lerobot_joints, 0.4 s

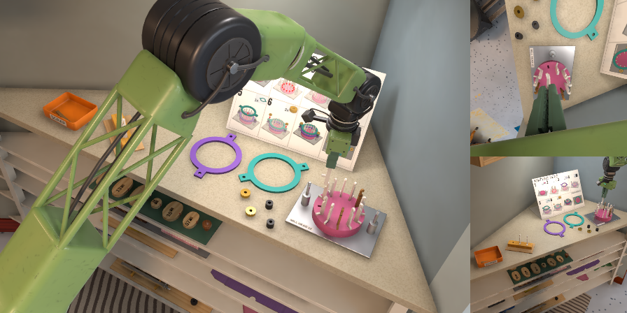R joints 9 41 85 0 54 53, 936 -136 189, 0 0 -100, 88 47 0, 4. Torso joints 618. Camera 142 -464 1004, 56 44 -70, 66 -75 5
{"j1.pos": 8.8, "j2.pos": 41.2, "j3.pos": 85.3, "j4.pos": -0.1, "j5.pos": 53.6, "j6.pos": 53.4, "grip.pos": 3, "t1.pos": 618.3}

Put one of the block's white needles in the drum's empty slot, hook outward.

{"j1.pos": 8.8, "j2.pos": 41.5, "j3.pos": 85.6, "j4.pos": -0.2, "j5.pos": 53.1, "j6.pos": 53.4, "grip.pos": 0, "t1.pos": 618.2}
